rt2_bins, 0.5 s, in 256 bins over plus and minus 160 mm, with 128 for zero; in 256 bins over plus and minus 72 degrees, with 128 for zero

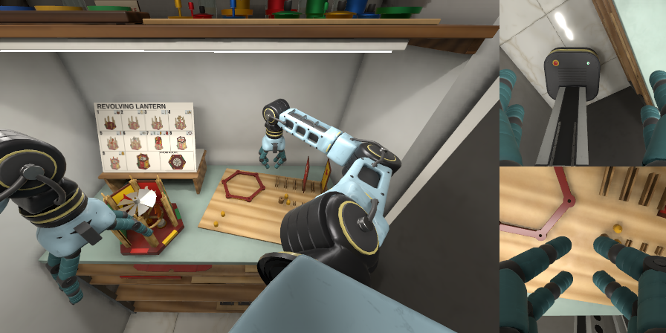R 307 -617 1009, 2 -8 -100, -86 -52 2, 18, tips 19 -17 131, 19 17 131, -19 17 131, -19 -18 131. L 403 -80 1114, 0 0 -100, 0 -100 0, 112, tips 19 66 131, 19 -66 131, -19 -66 131, -19 66 131. Base. Head -60 39. Camera 96 -77 1458, 39 -67 -63, -86 -50 0

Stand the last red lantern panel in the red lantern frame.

0 63 59 123 128 127 113 214 128 128 128 128 128 128 128 128 128 128 128 128 128 128 128 128 128 128 0 128 128 128 128 128 128 128 128 128 128 128 128 128 128 128 128 128
